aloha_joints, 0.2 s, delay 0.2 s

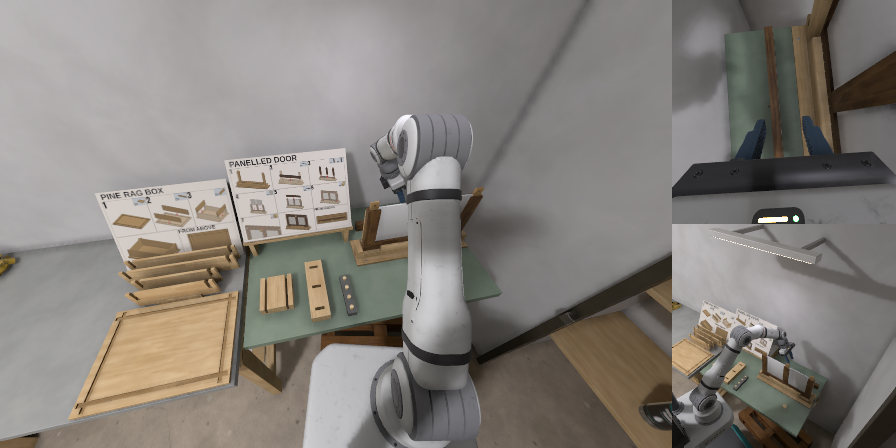R joints -4 41 84 -32 54 99, 696 -55 199, 10 -43 -90, -97 -24 0, 47. Torso joints 535. Base. Camera 3 154 766, 68 4 -73, 6 -100 0
[-0.066, 0.713, 1.474, -0.563, 0.950, 1.723, 0.43, 0.535, 0.000, 0.000, 0.000]

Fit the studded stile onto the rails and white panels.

[-0.067, 0.853, 1.412, -0.613, 0.884, 1.788, 0.45, 0.535, 0.000, 0.000, 0.000]
